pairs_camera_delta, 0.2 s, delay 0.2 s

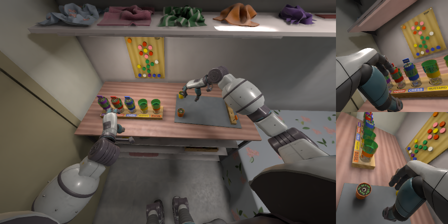R 166 -110 818, 0 60 80, -83 -45 34, 63, tips 21 16 154, 34 99 155, 9 100 154. L -283 53 654, -8 6 99, 37 93 -2, 80, tips 21 -8 153, 33 -107 154, 9 -108 155. Base. Head -8 53. Camera 745, 0 -61 -80

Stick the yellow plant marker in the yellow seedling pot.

R: position x=+122 y=+2 z=+13 rotation rx=-0.1 ry=-2.3 rz=-3.0 grip=+1 thumb thumb_x=-1 thumb_y=+0 thumb_z=+0 index index_x=+0 index_y=-1 index_z=+0 middle middle_x=+0 middle_y=+0 middle_z=+0 | L: position x=+0 y=+0 z=+0 rotation rx=+0.0 ry=-0.1 rz=+0.0 grip=+1 thumb thumb_x=+0 thumb_y=+0 thumb_z=+0 index index_x=+0 index_y=+0 index_z=+0 middle middle_x=+0 middle_y=+0 middle_z=+0 | base forward=+0 left=+0 turn_left=+0.0
